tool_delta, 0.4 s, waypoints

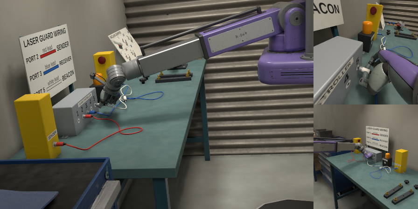R -299 487 1644, -53 84 8, 15 0 99, 0, tips 19 36 103, 19 60 104, 7 33 70, -8 29 64, -17 31 56. Base. Camera 527, -3 29 96, 99 11 0

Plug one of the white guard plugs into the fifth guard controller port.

R502500501500500500501t500508496i502490494m500500500r500501499l500500501 B500500500
